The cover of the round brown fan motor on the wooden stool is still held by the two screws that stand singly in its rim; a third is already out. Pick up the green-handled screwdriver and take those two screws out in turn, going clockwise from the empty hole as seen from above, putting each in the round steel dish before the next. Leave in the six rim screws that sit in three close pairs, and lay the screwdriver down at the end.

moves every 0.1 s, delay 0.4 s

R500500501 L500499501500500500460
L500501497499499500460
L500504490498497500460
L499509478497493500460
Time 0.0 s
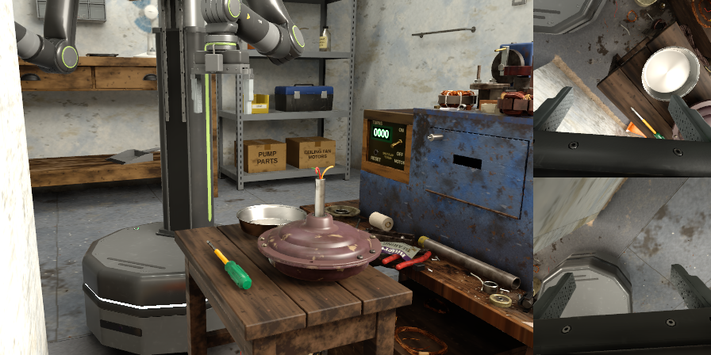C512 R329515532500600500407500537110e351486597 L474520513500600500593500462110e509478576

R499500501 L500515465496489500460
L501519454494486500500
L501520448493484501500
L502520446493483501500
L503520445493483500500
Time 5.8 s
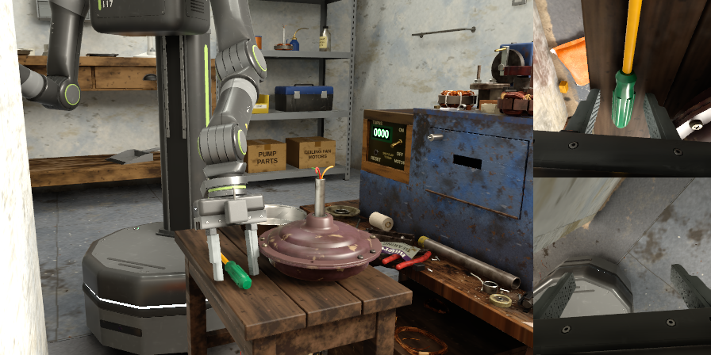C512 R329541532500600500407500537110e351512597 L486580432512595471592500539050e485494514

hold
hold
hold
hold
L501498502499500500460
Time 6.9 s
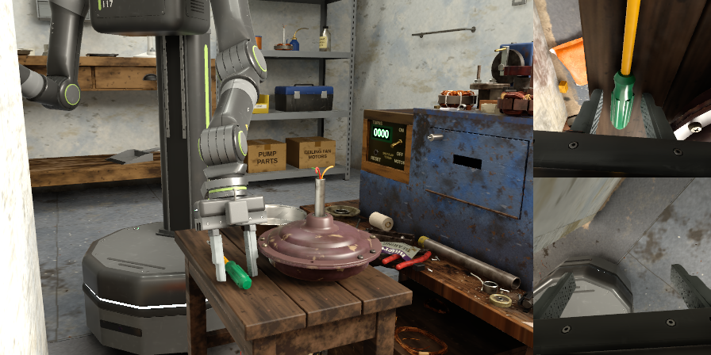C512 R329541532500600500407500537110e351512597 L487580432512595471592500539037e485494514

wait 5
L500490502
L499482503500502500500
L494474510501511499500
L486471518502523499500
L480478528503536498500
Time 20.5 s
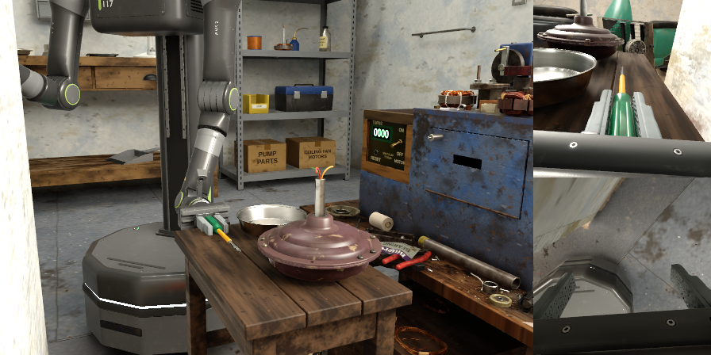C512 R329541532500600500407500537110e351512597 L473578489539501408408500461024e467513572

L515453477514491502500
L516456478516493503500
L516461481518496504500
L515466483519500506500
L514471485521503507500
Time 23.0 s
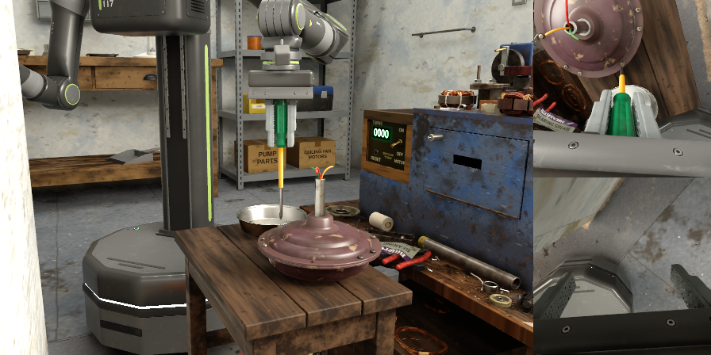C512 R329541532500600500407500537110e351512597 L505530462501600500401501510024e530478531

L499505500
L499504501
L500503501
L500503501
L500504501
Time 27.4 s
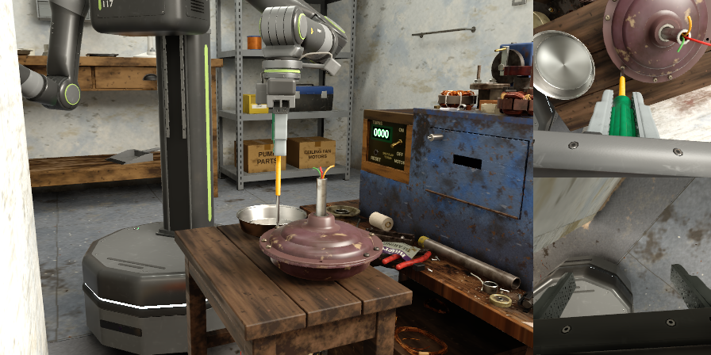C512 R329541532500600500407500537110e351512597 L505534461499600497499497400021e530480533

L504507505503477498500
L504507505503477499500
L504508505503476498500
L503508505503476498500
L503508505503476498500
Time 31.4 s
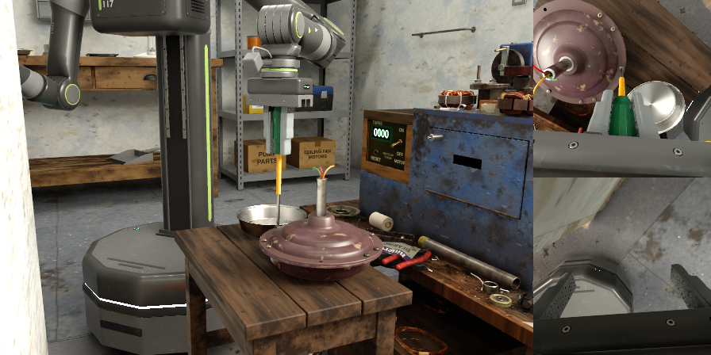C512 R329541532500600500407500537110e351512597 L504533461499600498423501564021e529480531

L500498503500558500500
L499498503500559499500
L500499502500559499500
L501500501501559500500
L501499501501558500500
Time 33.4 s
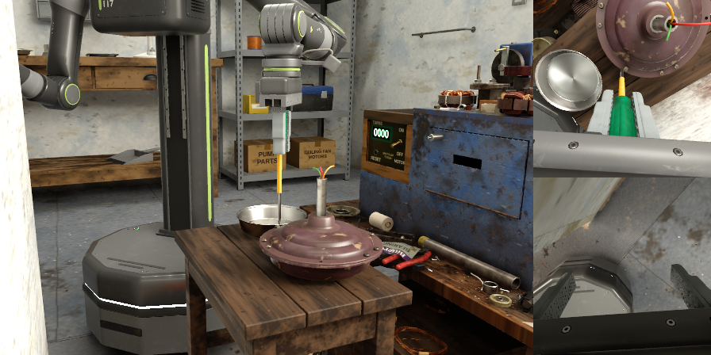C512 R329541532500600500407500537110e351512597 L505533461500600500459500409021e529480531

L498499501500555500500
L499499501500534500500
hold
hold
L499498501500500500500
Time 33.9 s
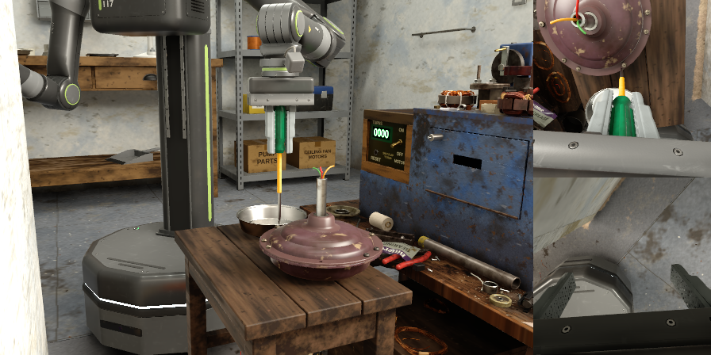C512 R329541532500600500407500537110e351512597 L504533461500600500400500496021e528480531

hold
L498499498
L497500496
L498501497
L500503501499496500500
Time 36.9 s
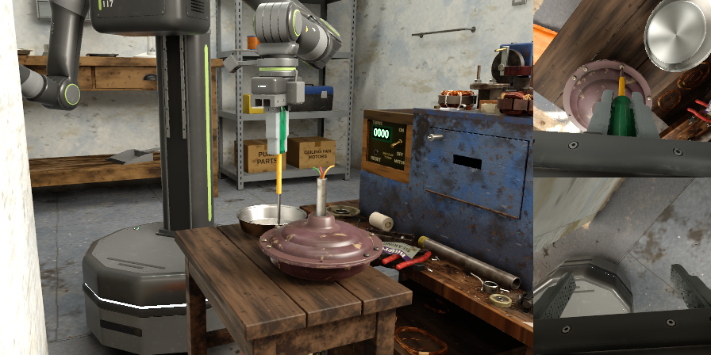C512 R329541532500600500407500537110e351512597 L503533460501600501536499593021e526481529

L500504501498444500500
L500504501498465500500
hold
hold
hold
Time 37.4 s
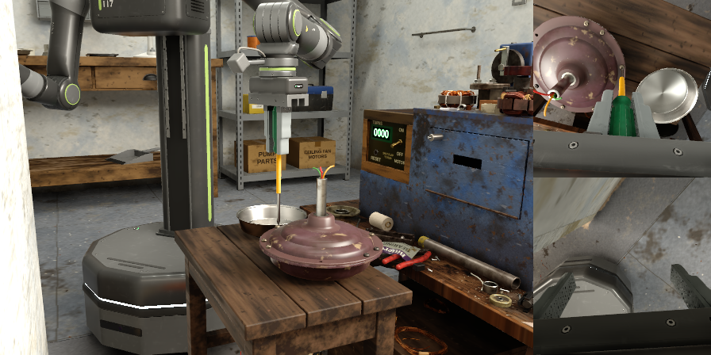C512 R329541532500600500407500537110e351512597 L503533460501600501432500574021e526481529

L500499501
L500495500499503500500
L500494501499524500500
L499495501500547500500
L500498502500556500500
L500499502500558500500
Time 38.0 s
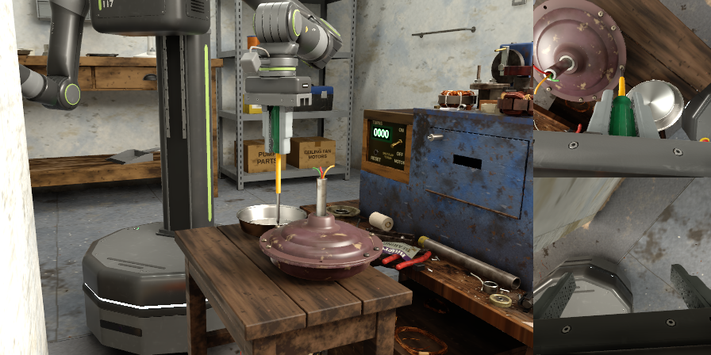C512 R329541532500600500407500537110e351512597 L503533460501600500419500559021e527481529

L500499501500559500500
L500499500501558500500
L500499501500558500500
L499499501500558500500
L499498501500558499500
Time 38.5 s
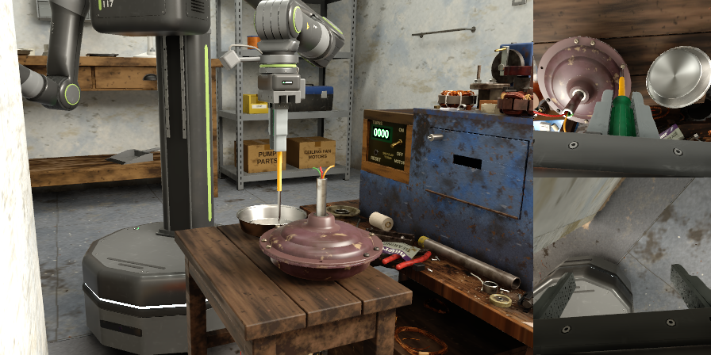C512 R329541532500600500407500537110e351512597 L503532460500600499486501599021e528480530

L499499501500558499500
L500499501500559500500
L500499502500559500500
L501499501500558500500
L499499501500558499500
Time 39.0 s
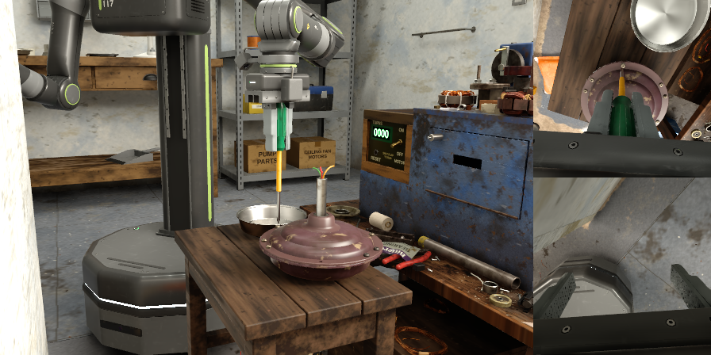C512 R329541532500600500407500537110e351512597 L503531460500600500583500556021e527480529

L499498501500559499500
L500498501500558500500
L500499501500558500500
L500499501500559500500
L500499501500559500500
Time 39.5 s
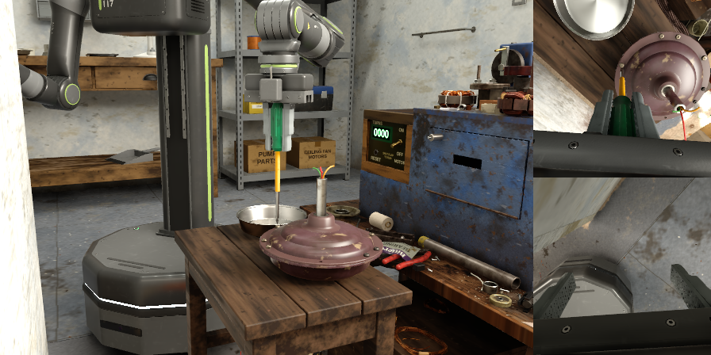C512 R329541532500600500407500537110e351512597 L504532460501600500587499450021e527480529

L500499501500558500500
L498499501500558499500
L499499500500558500500
L500498501500559500500
L500498501500559500500
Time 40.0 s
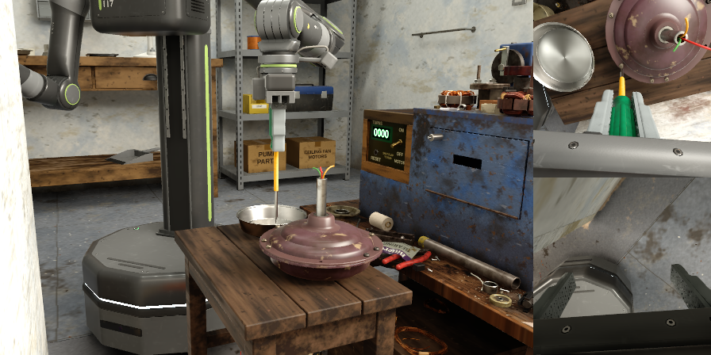C512 R329541532500600500407500537110e351512597 L504532460500600500493500400021e528480529

L500499501500558500500
L499499501500554500500
L499499502500534500500
hold
L500499501
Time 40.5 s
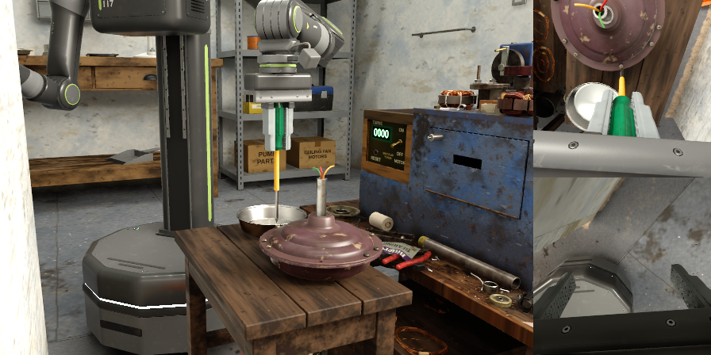C512 R329541532500600500407500537110e351512597 L503531459501600500407501463021e527480529

L500499502499500500500
hold
L500498501500500500500
hold
hold
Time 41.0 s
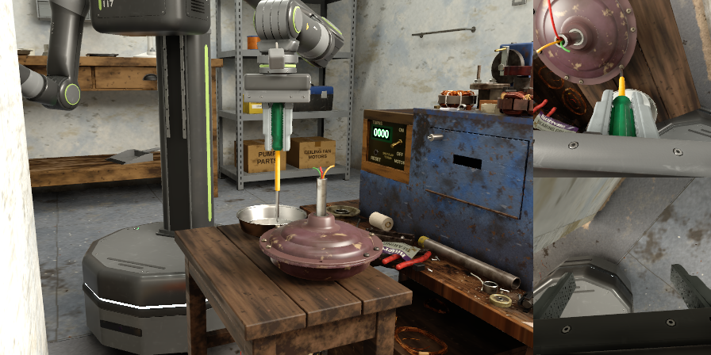C512 R329541532500600500407500537110e351512597 L503532460500600500401500513021e527480529

L500504501
L500508501500496500500
L499506501500476500500
L500502501500454500500
L499502501500443500500
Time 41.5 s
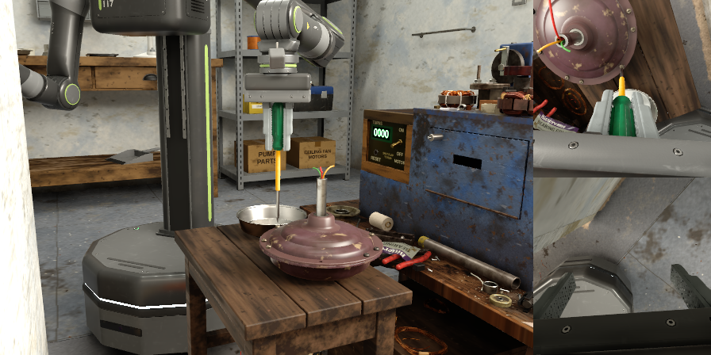C512 R329541532500600500407500537110e351512597 L503531460500600500401500514021e528480529

L500502501500441501500
L499502502499441501500
L499502502499441501500
L499502502499441501500
L498502501499440501500
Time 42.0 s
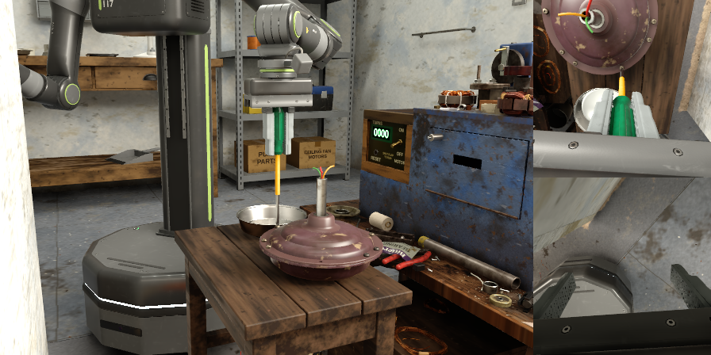C512 R329541532500600500407500537110e351512597 L504533459501600500410501457021e526481529

L498502500499440501500
L498502500499441501500
L498502500498441501500
L499502500498441501500
L498502500497441501500
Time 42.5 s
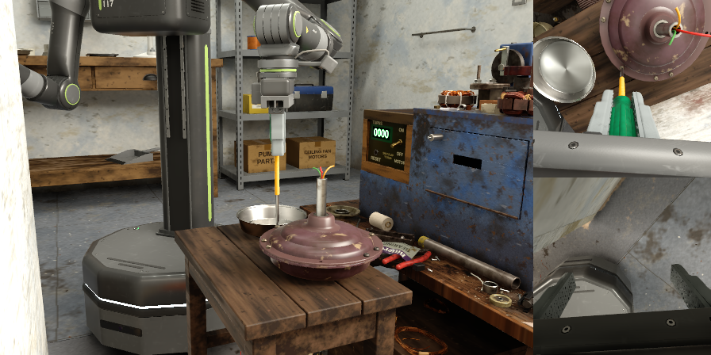C512 R329541532500600500407500537110e351512597 L504533460502600500499500400021e526481529

L499502500497441501500
L500502500497441501500
L500502500497440501500
L500502499498440500500
L500502499498441500500
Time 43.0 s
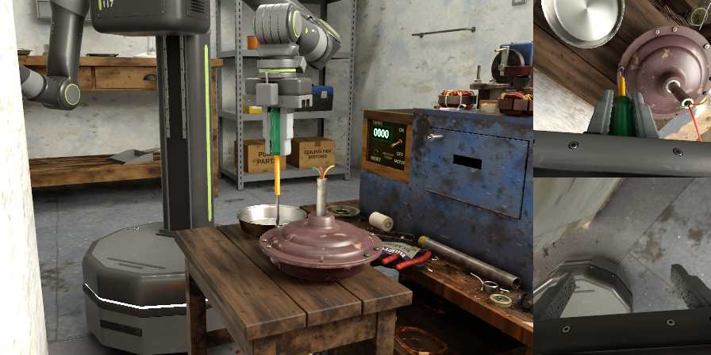C512 R329541532500600500407500537110e351512597 L504533460502600502589499455021e526481529

L499502499498441499500
L499502500497441499500
L500502501497441499500
L502502500498441500500
L501502500498441500500
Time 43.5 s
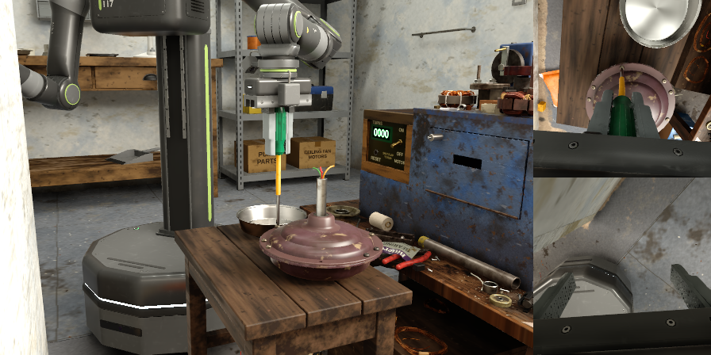C512 R329541532500600500407500537110e351512597 L503533460500600502580499560021e526481529

L500502500499440499500
L500502500499440499500
L501502501499445500500
L501502501499466500500
L501502502499488500500
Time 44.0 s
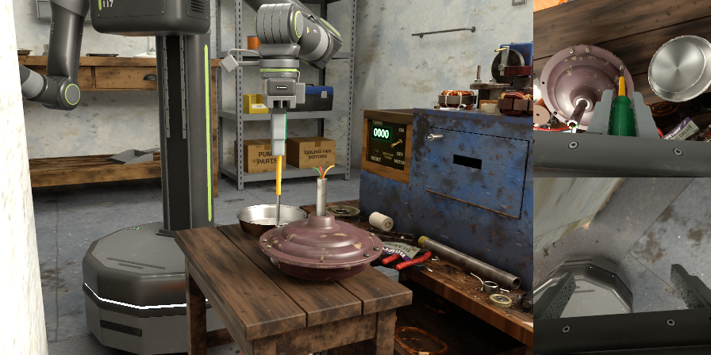C512 R329541532500600500407500537110e351512597 L503533460500600501481499598021e526481529

hold
hold
L500498501
L499495501500503499500
L499495501500524499500
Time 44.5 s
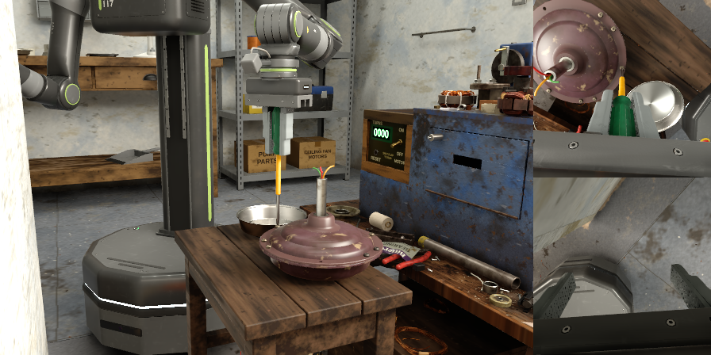C512 R329541532500600500407500537110e351512597 L503533460500600500419500559021e527481529

L500496501500547500500
L500498501500557500500
L500499501500558500500
L499499501500558500500
L500499501500558500500
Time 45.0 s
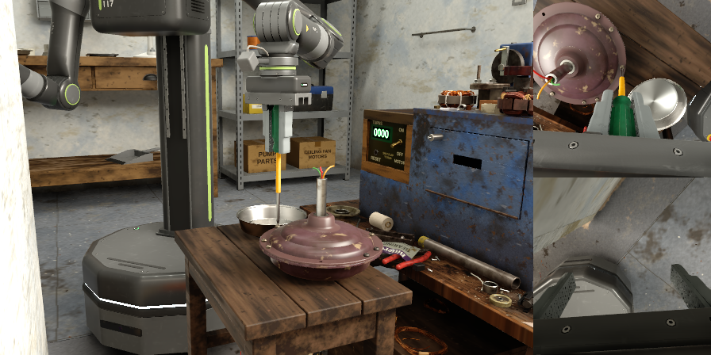C512 R329541532500600500407500537110e351512597 L503532460501600500429501570021e527481529

L500499502500558500500
L500498502500558500500
L500498501500559500500
L499499501500559499500
L499499501500558499500
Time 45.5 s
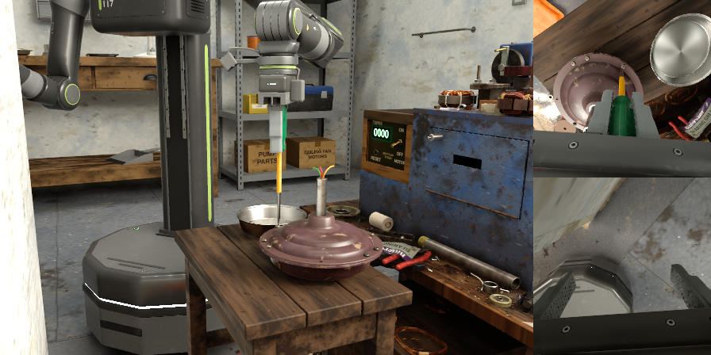C512 R329541532500600500407500537110e351512597 L503532460500600500520500598021e527480529

L500499501500558500500
L500499501500559500500
L499499501500559499500
L499499501500558499500
L500498501500558500500
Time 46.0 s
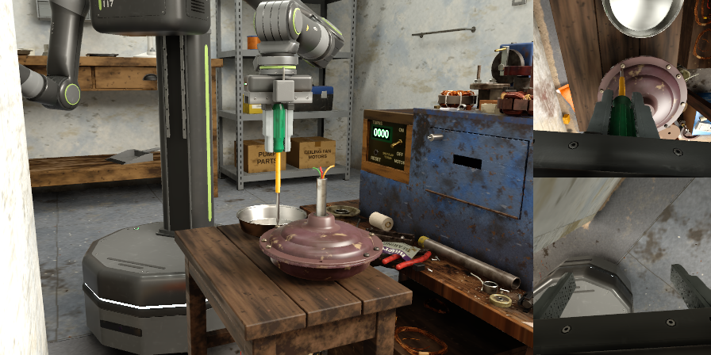C512 R329541532500600500407500537110e351512597 L503532460501600500599500515021e527480530

L500498501500558500500
L501499501500559500500
L499499501500559499500
L498499501500558499500
L499499501500558500500
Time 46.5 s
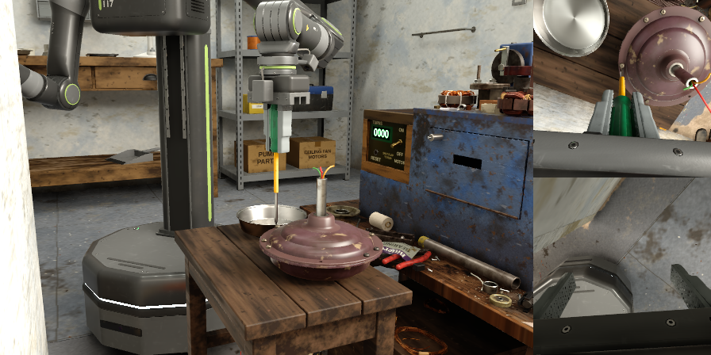C512 R329541532500600500407500537110e351512597 L503532460500600500557500418021e527480529

L500499501500558500500
L501499501500559500500
L500499501500559500500
L500498501500558500500
L499498501500554500500
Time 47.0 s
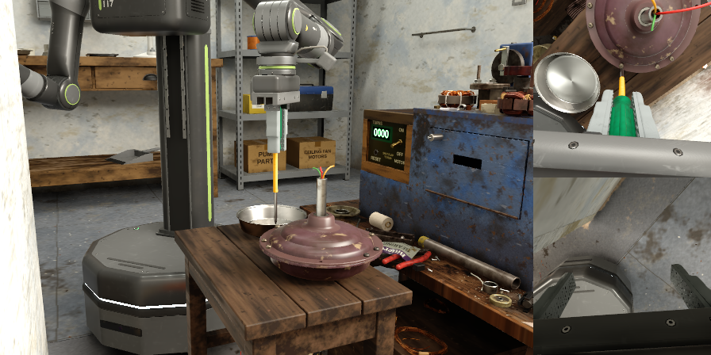C512 R329541532500600500407500537110e351512597 L503532460501600500451500413021e527481529

L500499501500534500500
L500499501500512500500
hold
hold
L499502501
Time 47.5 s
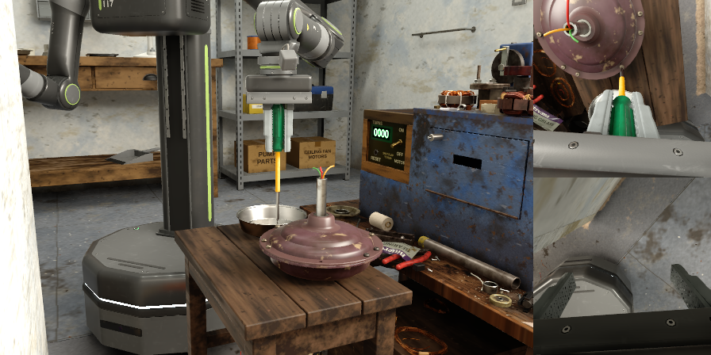C512 R329541532500600500407500537110e351512597 L503532460500600500400500503021e527480529

L499505501500496500500
L500504502499475500500
L500501502499453500500
L501501501500443501500
L500501501500441501500
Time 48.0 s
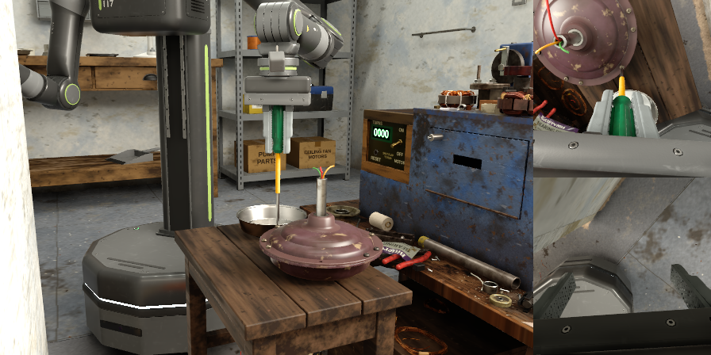C512 R329541532500600500407500537110e351512597 L503533460500600500401500513021e527481529

L498501501500441500500
L498501500500441500500
L499501501499440501500
L498501502498441501500
L498501501498441501500
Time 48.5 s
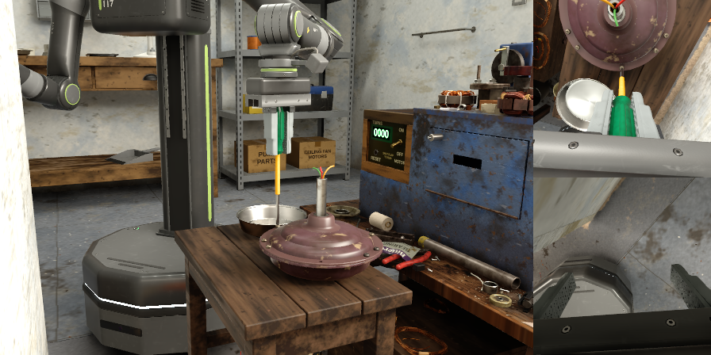C512 R329541532500600500407500537110e351512597 L504533460501600500429501430021e527481529

L500501500499441502500
L499502501498441502500
L498502500498440501500
L499502500498440501500
L499502499498441501500
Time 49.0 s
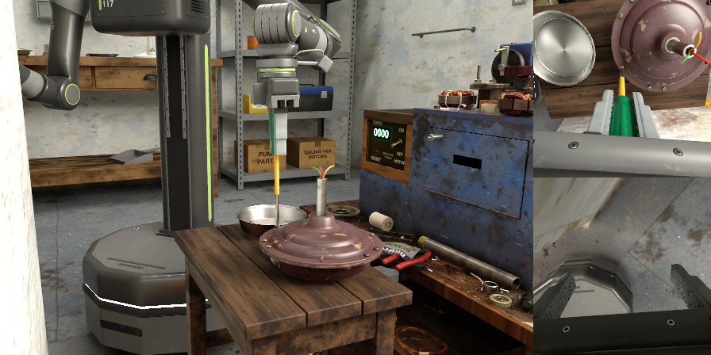C512 R329541532500600500407500537110e351512597 L504533460502600501532500405021e526481529

L498502499498441500500
L499502500497440500500
L499502499497440500500
L500502500497441500500
L500502500497441500500
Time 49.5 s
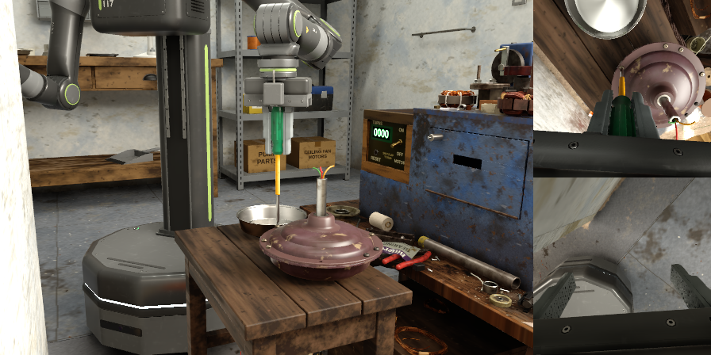C512 R329541532500600500407500537110e351512597 L504533460501600502599499487021e526481529

L501502501497441500500
L501502500498441500500
L501502500498440500500
L501502500499440500500
L500502500499441499500
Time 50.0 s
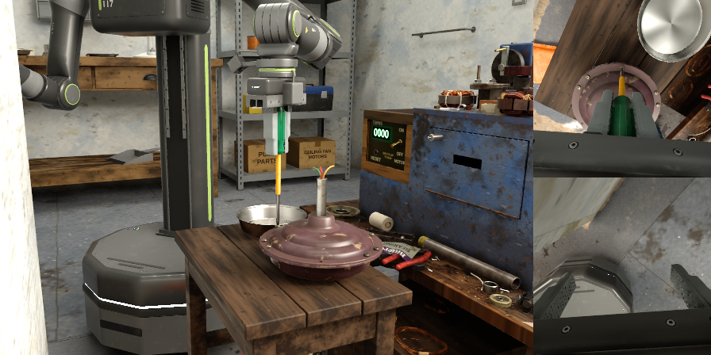C512 R329541532500600500407500537110e351512597 L503533460501600501555499584021e526481529

L500502500499441499500
L501502501499444500500
L501502501499465500500
L500502501
hold
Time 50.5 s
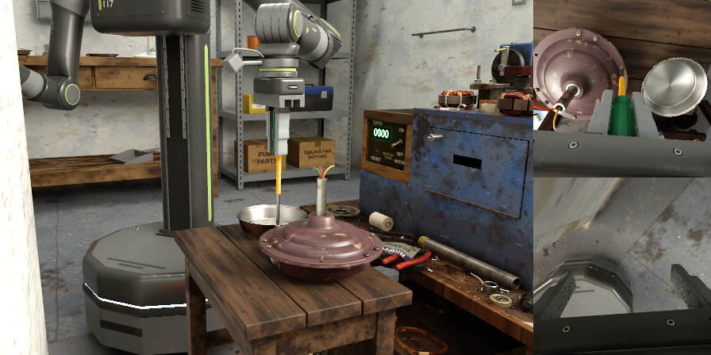C512 R329541532500600500407500537110e351512597 L503533460500600501449500586021e526481529

L500502501499499500500
hold
hold
L500498501
L500495502499504500500
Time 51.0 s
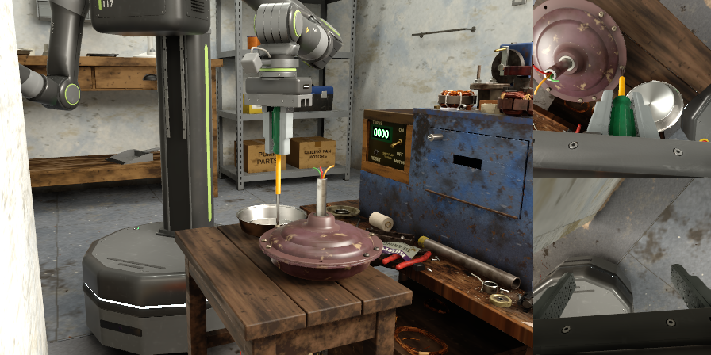C512 R329541532500600500407500537110e351512597 L503533460500600501419500558021e526481529

L500495501500525500500
L500497501500547500500
L499498501500556500500
L500498501500558500500
L500498501500559500500
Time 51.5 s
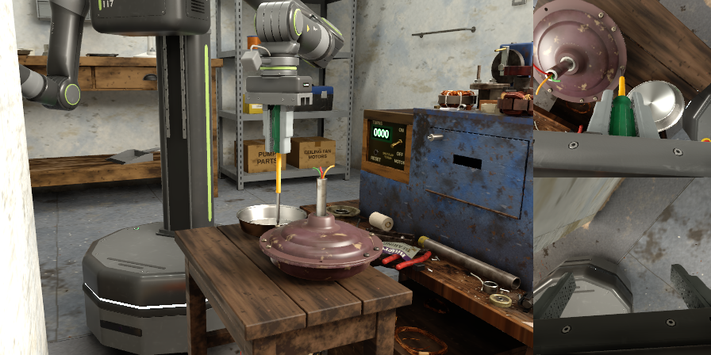C512 R329541532500600500407500537110e351512597 L504532460500600500423500564021e527480529

L500499501500558500500
L498499501500558499500
L498499501500559499500
L500499501500559500500
L501499502500558500500
